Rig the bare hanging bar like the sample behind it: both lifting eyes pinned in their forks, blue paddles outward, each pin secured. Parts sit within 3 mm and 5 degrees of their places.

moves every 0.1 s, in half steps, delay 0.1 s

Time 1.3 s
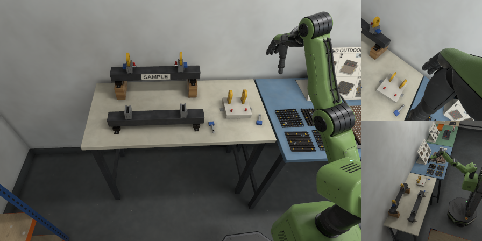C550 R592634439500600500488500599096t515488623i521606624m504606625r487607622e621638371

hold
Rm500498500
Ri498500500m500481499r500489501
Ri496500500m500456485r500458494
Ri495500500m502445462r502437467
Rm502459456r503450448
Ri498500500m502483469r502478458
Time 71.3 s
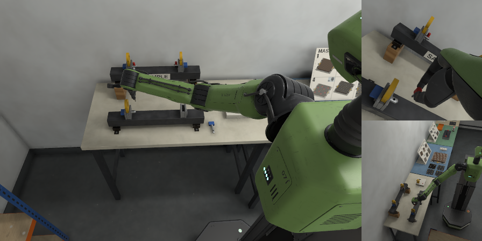C550 R448694452496600505497495600001t515534624i516556626m507545563r490543556e525649405

hold
hold
hold
hold
hold
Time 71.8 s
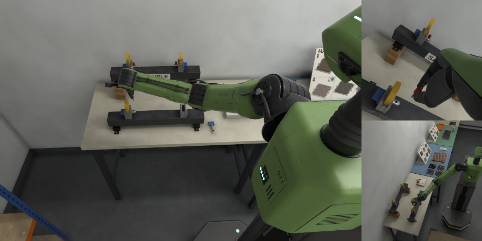C550 R447693452496600505498495600001t515534624i516556626m507545563r490543556e522649405

hold
hold
R502500499
R497518503499500502500
R492538507497498505500
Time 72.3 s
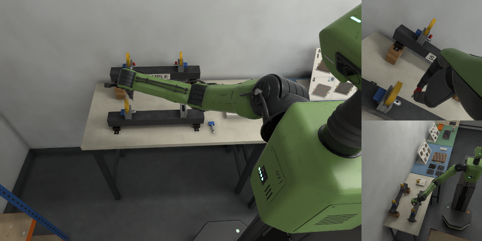C550 R447694452496600504497496600001t515534624i516556626m507545563r490543556e522649404

R492554509498498507500
R495562510496498509500
R498556507498498509500t501511497i502489496
R499542502498498507500t501513496i502487495
R500528500499498504500t502513496i503486495
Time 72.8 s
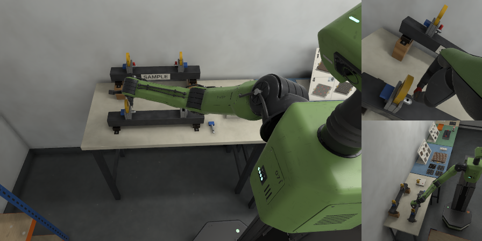C550 R445708454489599502496498600001t515534624i516556626m507545563r490543556e521651402

R500516500
R502508499501500502500
hold
hold
hold
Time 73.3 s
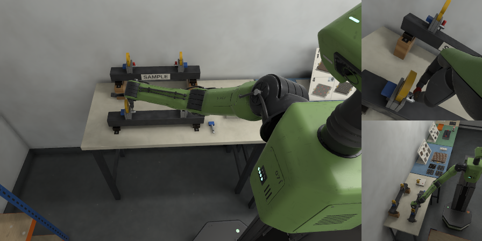C550 R445711454487599501495498600001t516534624i518556626m507545563r490543556e521652401

R498500501499498498500
R498500501501494498500
R499502498501492498500
R502504499501492498500
R500506500
R500510500500496500500
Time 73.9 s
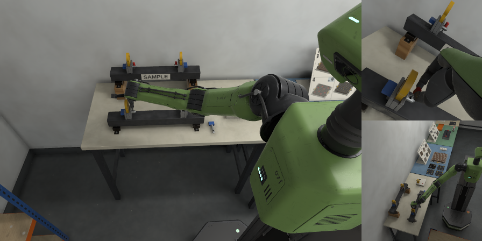C550 R445712454489599502491497600001t516534624i518556626m507545563r490543556e521652401

R498510499500496500500
R499510498
R500510500500498500500
R502510499500496500500
R500510500
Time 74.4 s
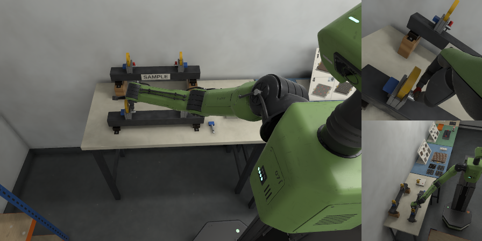C550 R445715454489599501488498599001t516534624i518556626m507545563r490543556e521653401

R500510500500496500500
R500510500t503514496
R500510500500498500500
R500508500500496500500
R500510500
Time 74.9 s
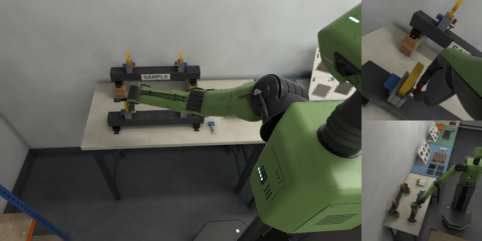C550 R445717454489599501485498599001t516535624i518556626m507545563r490543556e521653400

R500508500500498500500
hold
hold
hold
Rt501507498i500493497
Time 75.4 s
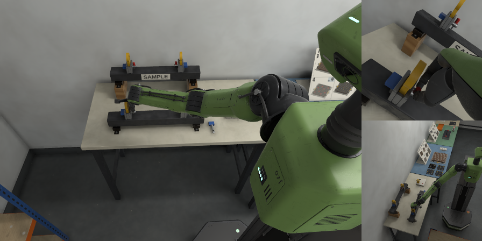C550 R444719454489599500483498598001t516535624i518556626m507545563r490543556e520653400

Rt500499500i500499500
Rt500498500i500501500
Rt500497500i500502500
Rt500497500i500504500
Rt500494500i499508500m500499503r500499502
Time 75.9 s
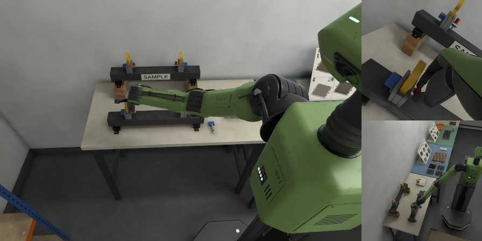C550 R445719454489599500483498599005t516532624i517558626m507545563r490543556e520653400

Rt500496500i499506499m500499506r500499505
Rt499499500i498503499r500499506
Rm500500506r500499506
Rm499501504r500499505
Rm500500502r500499504
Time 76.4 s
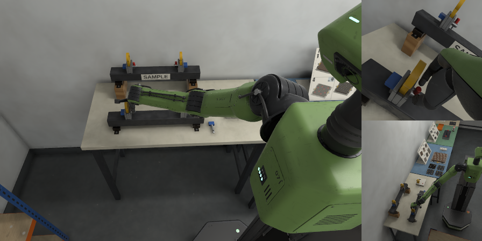C550 R445719454489599500483498599011t515528624i516565625m507544569r490541562e520653400

Rm500500502
Rm500500502
hold
Rm500500502
R499500498
R501500496m500499501
R500500494
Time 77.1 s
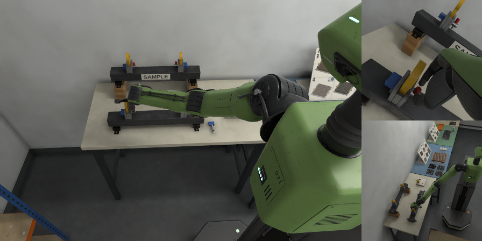C550 R445719454489599500483498599011t515529624i515565625m507544574r490540566e520653400

R500500494
R500500494
hold
R499500496
R499500498
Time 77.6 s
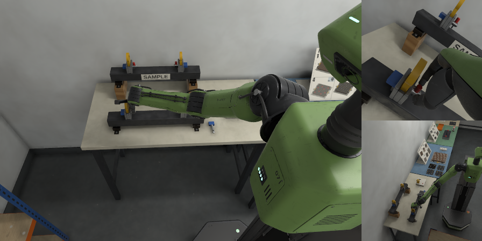C550 R445719453489599500483498599010t515529624i515565625m506543574r490540566e521654399

hold
hold
R499500504
R500500506
R500500506
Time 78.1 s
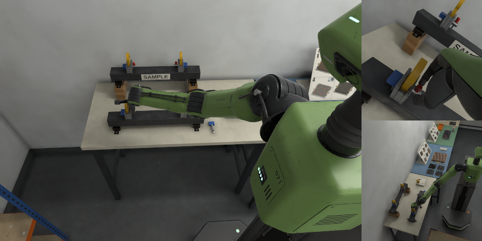C550 R445719453489599500483498598010t515529624i515565625m506543574r490540566e521654399

hold
R500498500
hold
hold
R499500498
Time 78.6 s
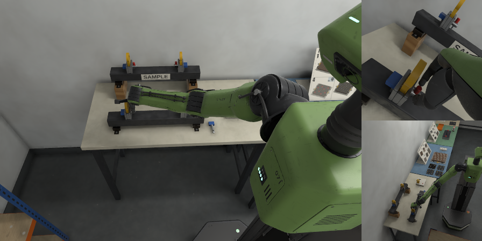C550 R445719454489599500483498598010t515529624i515565625m506543574r490540566e521653400

R500500494
R500500492
R500500494
hold
hold
R499500502
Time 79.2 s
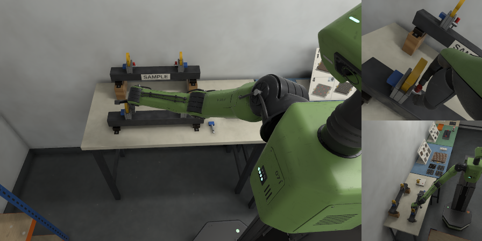C550 R445719453489599500483498599010t515529624i515565625m506543574r490540566e521654399

R500500506
R500500506
hold
hold
hold
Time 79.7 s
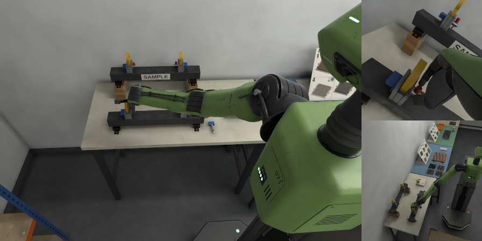C550 R445719454489599500483498598010t515529624i515565625m506543574r490540566e521653399

R506482498504500499500t500492500i500509500
R515464494507500496500t500483500i500517500
R530460473509494489500t500481500i500519500
R539470447507486481500
R533484420504478478500
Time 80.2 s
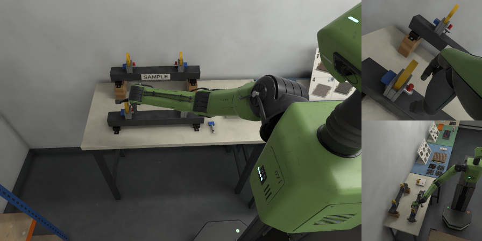C550 R449713450495600505480494598036t515512625i515582625m506543574r490540566e527655402

R515496402498472480500
R485498398494468485500
R458494404491464492500
R434484417493462498500
R421478429494462502500
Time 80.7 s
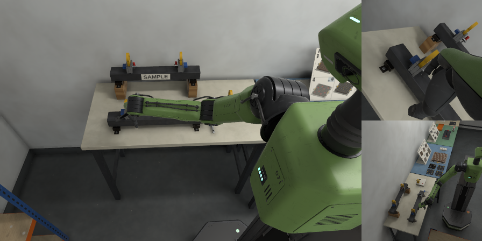C550 R448710426506600503453500588041t515508625i515585625m506543574r490540566e532661397

R415472437497464505500
R420476440500464506500
R434482446500470506500
R452488458499478504500
R474494474501488502500
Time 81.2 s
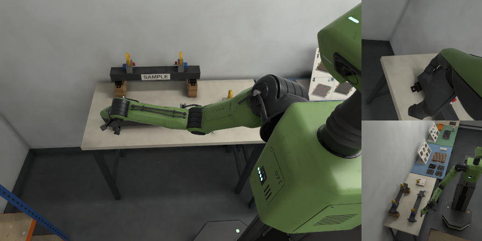C550 R428704411501600503428499570041t515508625i515585625m506543574r490540566e521662388

hold
R499500498
hold
B499500500
R500500500500500500500 B491500503
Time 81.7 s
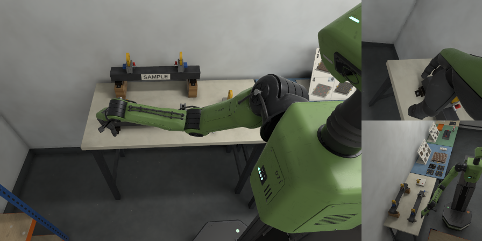C550 R426703409501600503426498567041t515508625i515585625m506543574r490540566e518662386

B476500508
B461499514
B451499517
B448499517
B452499515
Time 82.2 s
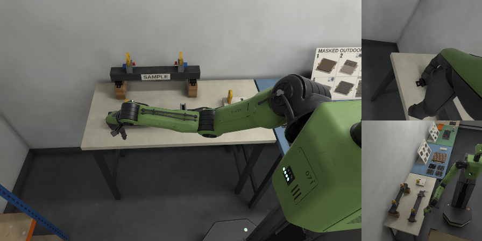C550 R442703403500600503423498563041t515508625i515585625m506543574r490540566e535662385

B463499513
B479500507
B493500499
B500500489
B501500479
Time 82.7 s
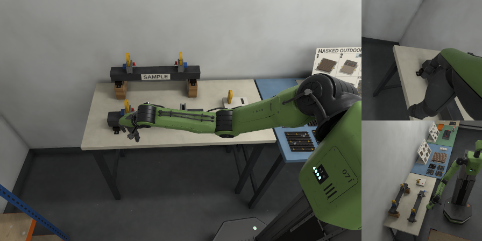C550 R451703401500600503421498562041t515508625i515585625m506543574r490540566e544662384

B501500467
R507498502 B500500457
B500500447
B500500440
R498500501 B500500433
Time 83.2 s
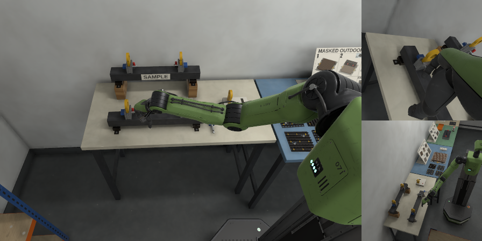C550 R468703428501600503433498574041t515508625i515585625m506543574r490540566e558662395

B500500428
R502498501 B500500422
B500500420
B500500419
B500500420
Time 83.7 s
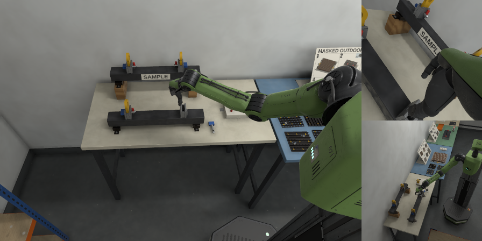C550 R502703460502600503454498589041t515508625i515585625m506543574r490540566e578662405

R500500500500500500500 B500500422
B500500426
B500500431
B500500438
R499500498 B500500446
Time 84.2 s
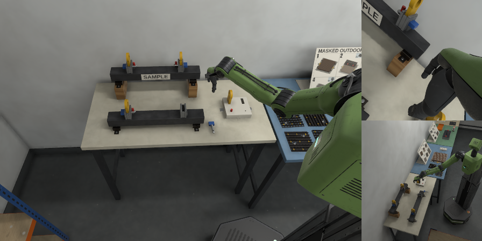C550 R547703484502600502480498598041t515508625i515585625m506543574r490540566e605662410

B500500455
R498498499 B500500465
B500500476
B500500487
R498500499
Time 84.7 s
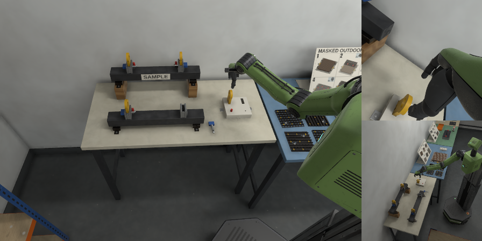C550 R571703491503600502494498600041t515508625i515585625m506543574r490540566e620662409

hold
hold
hold
hold
R504522501500500500500
R508546500
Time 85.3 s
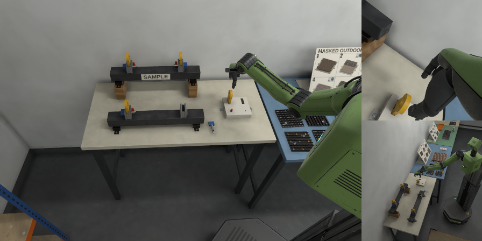C550 R571703491503600502494498600041t515508625i515585625m506543574r490540566e620662409

R510570499499500502500
R510580499497500503500
R508574500497500503500
R504556501499498502500
R502536499
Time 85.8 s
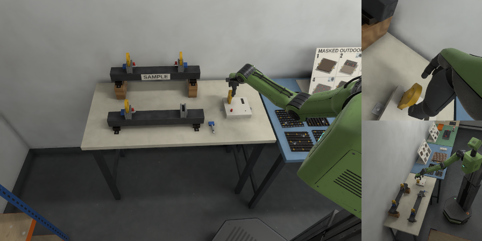C550 R573722491500600499493501600041t515508625i515585625m506543574r490540566e619663407

R499520498
R500508500501500502500
hold
hold
hold
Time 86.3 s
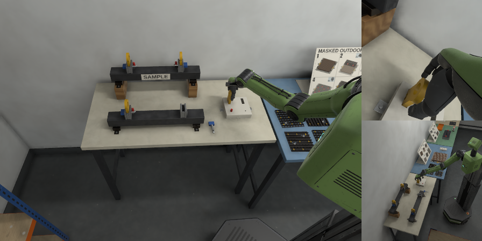C550 R573726491499600499493501600041t515508625i515585625m506543574r490540566e618663407

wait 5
Rt500506500i500495500
hold
Ri500495500
Rt500503500i500495500
Rt500503500i500495500
R500500500t500503500i500495500
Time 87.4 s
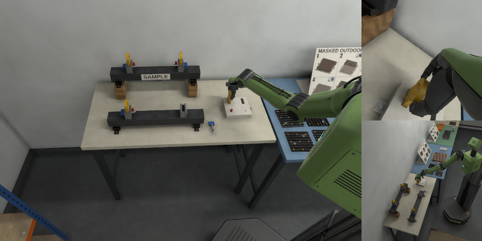C550 R573726491499600499493501600032t515514625i515579625m506543574r490540566e618663407

Rt500504500i499500500
Rt500506499i500494499
Rt501517497i502483497m500500497r500500498
Rt502527494i503472493r500500497
Rt503529493i504471492m500500497
Rt502531492i504469491m500500497r500500497
Rm500500497r500500497
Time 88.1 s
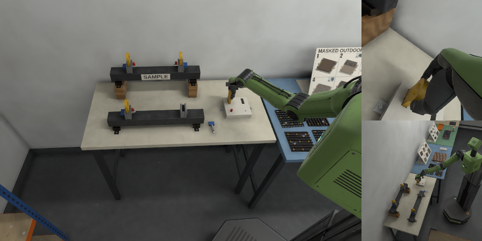C550 R573726491499600499493501600027t515517624i515575625m506543571r490540563e618663407

Rm500500497
Rt503532491i504471491m500500497r500500497
hold
R502500501m500500497r500501497
hold
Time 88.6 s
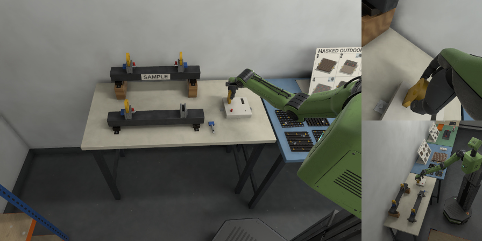C550 R573726490499600499493501600027t515517624i516574625m506544566r490541558e618663407

R503500503
Rm500501498r500501499
R502500501500500500500
hold
R502496501
R502478501502500499500
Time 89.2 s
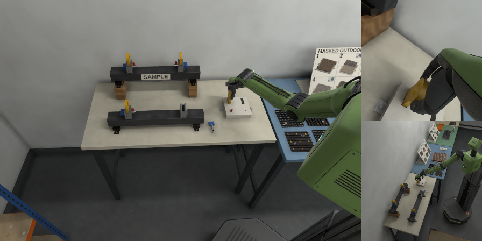C550 R573726491500600499493501600027t515517624i516574625m506544563r490542556e618663407

R504454501504502499500
R513430501504510499500
R525418499502520499500
R535422498500528500500
R541436499498532501500
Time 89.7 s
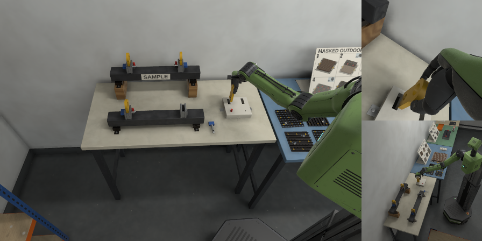C550 R576713491500600501500499600027t514517624i516574625m506545563r490542556e623663408

R541442499498534501500
R541440497498534501500
R540440493498534499500
R539442491498532499500
R533450492500528500500
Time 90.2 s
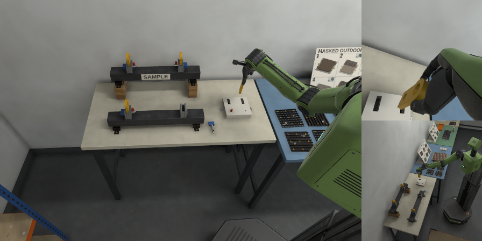C550 R587698490499600499530501595027t515517624i516574625m506545563r490542556e630660412

R524462495500520500500
R514480498499510498500
hold
R499498498t504531491m500501500r499501499
R499498498500500500500
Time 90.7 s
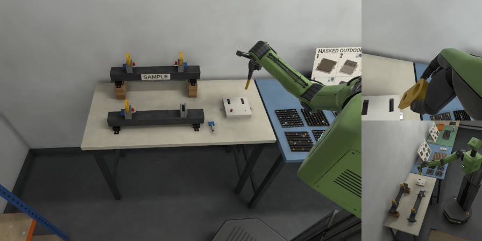C550 R592690489500600499545501590027t515517624i516574625m506545563r490542556e632657414

hold
B500500507
B500500521
R496498499 B500500537
B500500550
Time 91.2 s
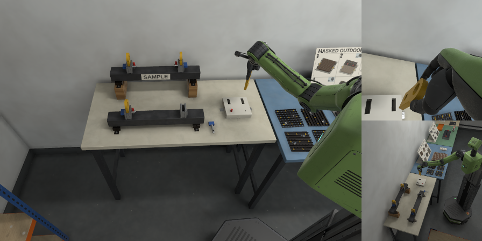C550 R588690488500600499542501591028t516517624i516574625m506545563r489543555e629657414

R495496497 B500500560
R497496497 B500500568
B500500573
B500500574
R499498498500500500500 B500500571
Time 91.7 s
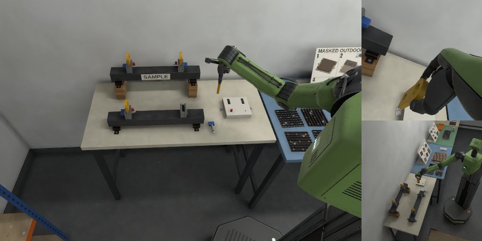C550 R548690479500600499521501598028t516517624i516574625m506545563r489543555e605657416

B500500565
B500500556
B500500545
B500500532
R502498501 B500500516
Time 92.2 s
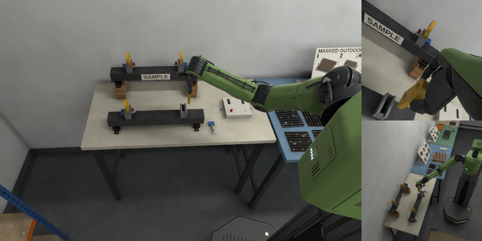C550 R512690461500600499498501600028t516517624i516574625m506545563r489543555e582657412

hold
R502498501
hold
hold
hold
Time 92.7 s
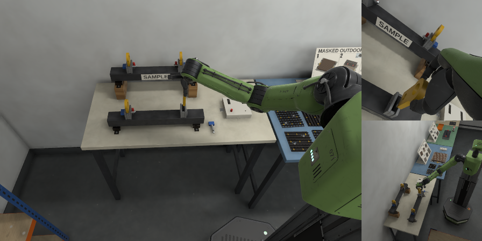C550 R509690458500600499496501600028t516517624i516574625m506545563r489543555e579657412

R498508499500498500500
R498518499500494500500
R499522498500494500500
R498514499501494502500
R498506499
